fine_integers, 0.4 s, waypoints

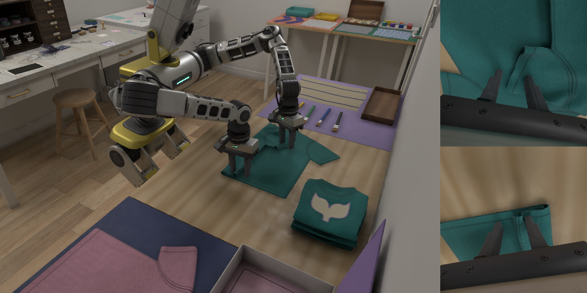R 430 -145 23, 8 0 -100, -100 0 -8, 40. L 498 89 24, 9 0 -100, -86 50 -8, 40. Base. Camera 780 -873 660, -42 72 -56, 86 51 1
43045,-14525,2294,-21793,21805,-931,3957,49845,8854,2362,-15331,26572,-684,3956,0,0,0

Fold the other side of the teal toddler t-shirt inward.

47327,-14545,3229,-21791,21798,-945,3955,53289,6309,3280,-15330,26559,-705,3956,-9,2,-1
